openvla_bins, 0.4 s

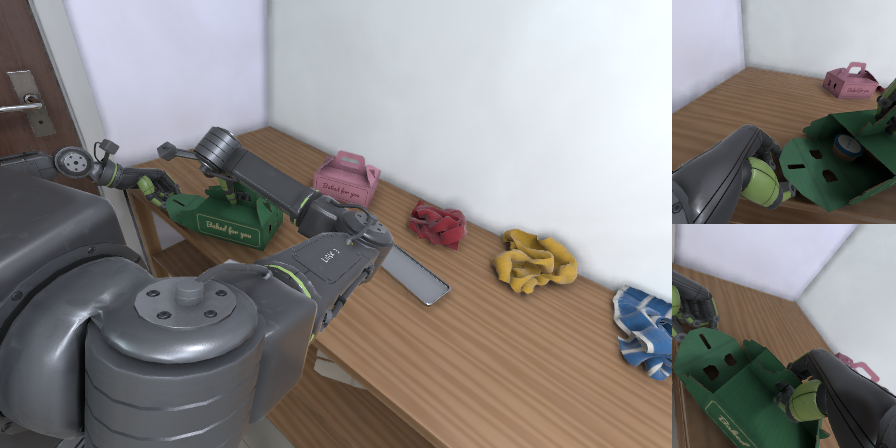R -240 -60 777, -12 72 68, 2 -69 73, 0, tips 17 42 123, 23 55 125, 6 51 125, -13 49 122, -27 50 109. L -415 -52 843, 57 75 35, -26 56 -78, 12, tips 15 -27 124, 16 -66 125, 6 -44 74, -10 -40 66, -22 -39 60. Base. Camera 540, 12 -78 -61

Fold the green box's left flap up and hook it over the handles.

128 128 128 128 128 128 0 128 128 128 128 128 128 128 128 128 128 128 128 128 128 128 138 108 108 122 142 106 34 128 128 128 128 128 128 128 128 128 128 128 128 128 128 128 128 128 128
